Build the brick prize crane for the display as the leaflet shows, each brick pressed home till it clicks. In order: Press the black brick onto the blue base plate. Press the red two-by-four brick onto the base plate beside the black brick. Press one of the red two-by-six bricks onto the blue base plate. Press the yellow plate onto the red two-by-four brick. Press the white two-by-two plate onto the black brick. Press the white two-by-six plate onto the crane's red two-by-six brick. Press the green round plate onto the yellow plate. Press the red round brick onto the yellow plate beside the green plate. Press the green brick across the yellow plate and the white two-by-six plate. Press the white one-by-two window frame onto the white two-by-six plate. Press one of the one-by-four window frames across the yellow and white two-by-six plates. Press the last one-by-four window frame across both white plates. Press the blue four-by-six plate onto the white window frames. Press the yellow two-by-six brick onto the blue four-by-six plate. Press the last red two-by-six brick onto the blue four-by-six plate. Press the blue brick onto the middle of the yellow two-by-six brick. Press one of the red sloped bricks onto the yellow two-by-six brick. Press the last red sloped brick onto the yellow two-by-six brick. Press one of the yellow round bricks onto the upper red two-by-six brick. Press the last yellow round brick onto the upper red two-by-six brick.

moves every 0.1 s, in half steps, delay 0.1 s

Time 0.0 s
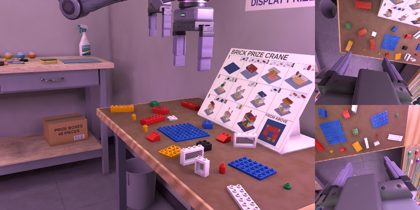C514 R519522422500600500545500411094e478424369 L501506522500600500545500411094e419478545

hold
B502496496
B508486485
B515474472
B521462460
B524454451
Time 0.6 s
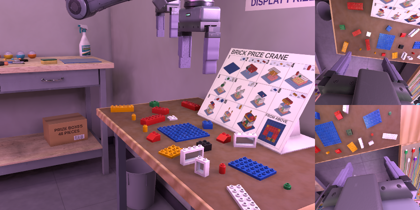C514 R522522409500600500539500408094e478424362 L510507511500600500540500408094e427478540

B526450447
B526450447
B524454452
B519463461
B513475473
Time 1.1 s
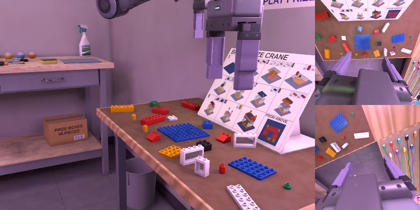C514 R529522366500600500521500402094e476424329 L536506468500600500522500402094e461478514

B507488487
hold
hold
hold
hold
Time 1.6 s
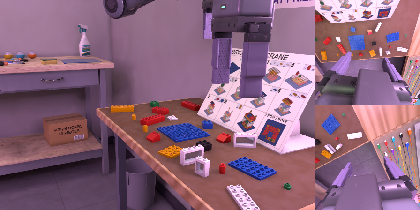C514 R528522359500600500518500402094e474424320 L539507461500600500518500402094e468478506

hold
hold
R500502500 L500502500
R500512500e500512500 L500512500e500512500
R500528500e500528500 L500526500e500528500
R498542500e500540500 L498542500e500540500
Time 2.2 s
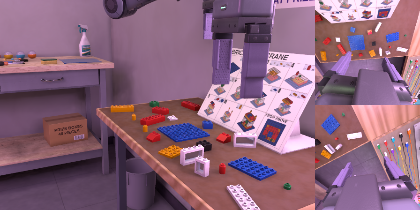C514 R529523359500600500517500402094e474425321 L540508460500600500518500402094e468479506

R500550500e500546500 L500550500e498544500
R500550500e500546502 L500552500e496544500
R500544500e500542500 L500544500e498542500
R500540500e500540500 L500538500e500540500
R500538500e500540500 L502538500e500540500
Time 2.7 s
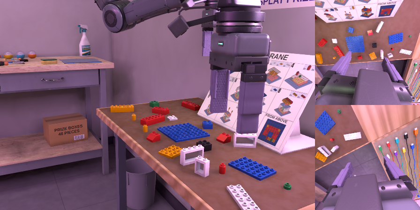C514 R528536359500600500517500402094e474437321 L539521460500600500518500402094e467491506

R500536502e500538500 L500538500e502540500
R500528500e500536498 L500530500e504538502
R500514500 Le504524502
L500502500
hold
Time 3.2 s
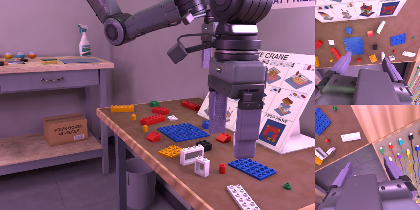C514 R528544359500600500517500402094e474446320 L539529461500600500518500402094e468501506

hold
R500502500
R500502500500500500460 L500502502500500500460
R502506516500498500460 L494508514500500500460
R503512536500496500460 L485518532500500500460
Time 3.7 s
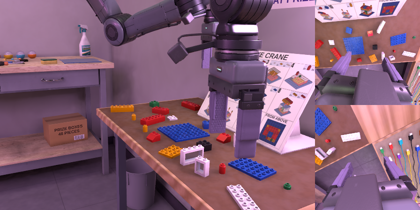C514 R529544359500600500517500402094e474446320 L539529461500600500518500402094e468500506

R503520560500494500500 L475530553
R504524576500494500461 L468538569500500500460e447534539
R504528586500492500500 L464542577500500500460e435536539
R504530592500490500500e547546543 L462546583e429532536
R504530594500490500500e557532547 L462548583e429528532
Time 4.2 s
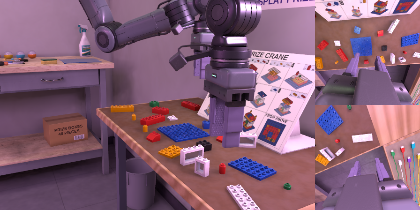C514 R530550376500600500523500403042e481458327 L532537475500600500518500402041e456508515

R508528592500492500500e557526551 L462548583e427524526
R506528592500492500500e557528557 L460546583
R504530594500490500500e557522559 L460546583
R506530592500490500500e553524565 L462546583e434510511
R506528592500490500500e548526569 L462546583500502500500e434508501
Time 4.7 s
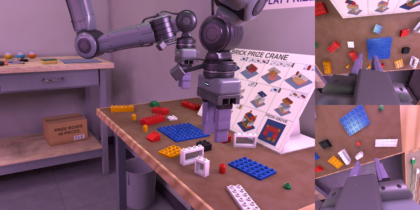C514 R531558401500600500532500405042e497465342 L521550499500600500518500402030e437514522

R504530592500492500500e548520573 L462548583500522500500e438504491
R504530592500492500500e542522577 L460548583502548500500e444502483
R506528592500490500500e532528579 L460546583502560500500e452500481
R504528592500490500500e526528581 L462546581500562500500e462500485
R504526584500492500500 L466540575500564500500e474500487
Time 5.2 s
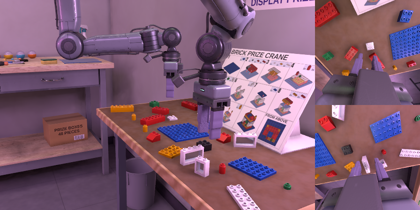C514 R533566427500600500540500408042e509472363 L511563522500600500488500401030e420515519

R506522570500494500500 L471534563500562500500
R505516548502494498500 L479526542502542500500
R501510530 L487516526502516500500
R498504514500498500500 L492508514
hold
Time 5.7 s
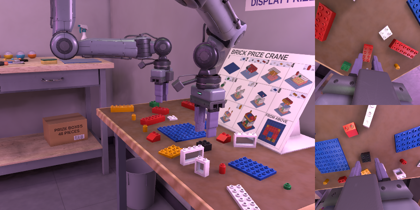C514 R533571444500600500545500411042e513477378 L504571537500600500447500415030e416515517

R502500500
hold
R500502500
R500518500
R500538500500502500500
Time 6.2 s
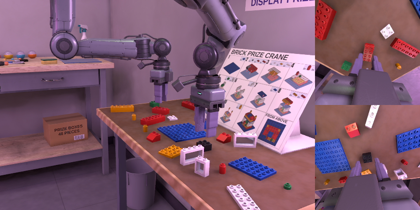C514 R534572444500600500546500411042e513477379 L503572537500600500448500415030e415515517

R500544500
R500538500
R502524500
R500510500
hold
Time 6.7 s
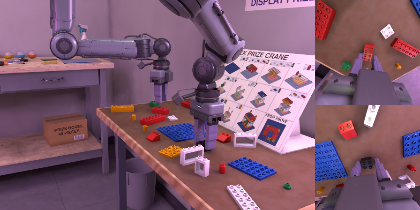C514 R534581444500600500545500411042e511481382 L503571537500600500448500415030e415515517

hold
R500500500500500500480
hold
hold
hold
hold
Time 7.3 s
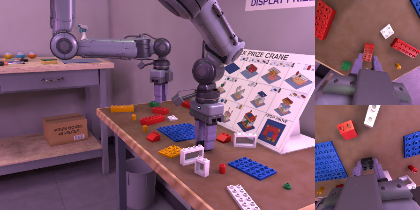C514 R534581444500600500545500411031e511481382 L503571537500600500448500415030e415515517

hold
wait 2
R498482504
R496462510
R489448526
R477446547e517484526
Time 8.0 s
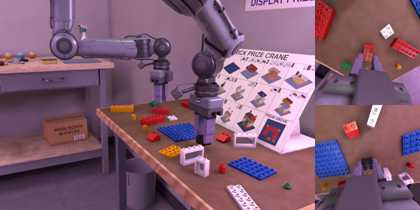C514 R533576446500600500545500411030e511480381 L503571537500600500448500415030e415515517

R466462569e525478549
R460482579e520486568
R458494583e516490576
R458500585e508494580
R458500585500502500500
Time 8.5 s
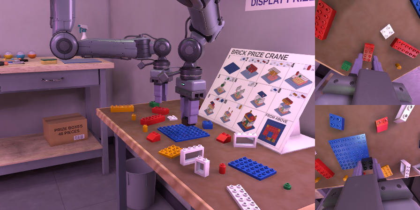C514 R523569466500600500545500411030e516476395 L503572537500600500448500415030e415515517

R460502581
R467512565
R479524544
R488526522
R494522508
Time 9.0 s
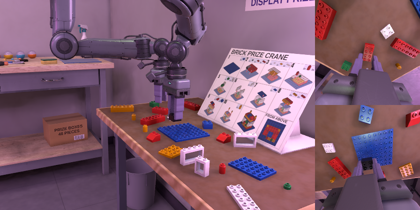C514 R515573483500600500544500410030e513479414 L503571537500600500448500415030e415515517

R498514502
hold
hold
hold
R500510498 L500512498
R500520498 L500522498
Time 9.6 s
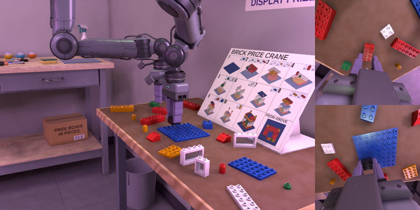C514 R514575484500600500544500410030e511480415 L503571537500600500448500415030e415515517

R500518498 L498526498
R500512500 L500522500
R502506502 L500518500
R502502504 L500512500
R500500502 L500510500
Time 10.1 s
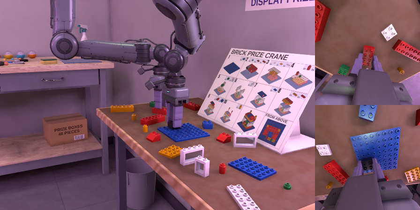C514 R514579484500600500544500410030e510481416 L503577537500600500448500415030e415515518

R498500502 L500506500500500500487
R496500498
R496500496
R502502496
R504502498
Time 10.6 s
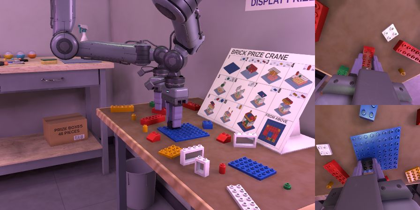C514 R514579484500600500544500410030e510482416 L503579537500600500448500415030e415515518

R504512498
R502520500
R502522500
L500500502500500500490
R502514500
R502508500
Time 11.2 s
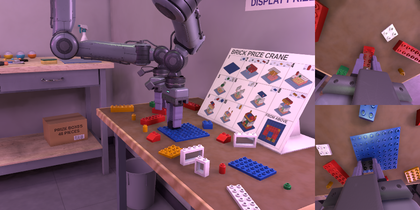C514 R514579484500600500544500410030e510481416 L503579537500600500448500415025e415515518

hold
hold
hold
hold
hold
L498500502
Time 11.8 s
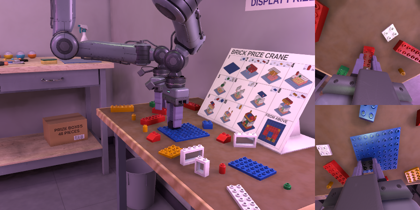C514 R514579484499600500544500410030e510482416 L503579537500600500448500415025e415515518

R500504498
hold
hold
R500502500
R502500500
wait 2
R504502502
hold
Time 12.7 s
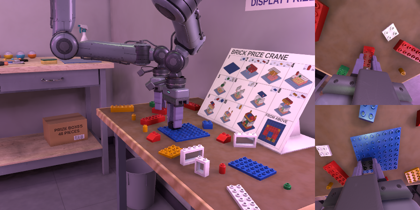C514 R514579484500600500544500410030e510482416 L503579537500600500448500415025e415515518

R500502502
R496502502
R496502500
R496502496
R500502496
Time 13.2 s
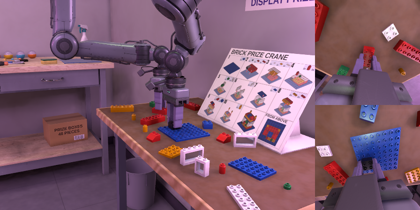C514 R514579484500600500544500410030e510482417 L503579537500600500448500415025e415515518

R504504496
R504514498e500498504
R502524500
R502522500
R502520498500502498500
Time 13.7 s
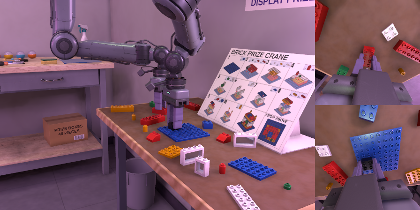C514 R514580484499600500544500410030e510481417 L503579537500600500448500415025e415515518

R502512498
R502506498
R502504498
hold
R502504500
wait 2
R502514500
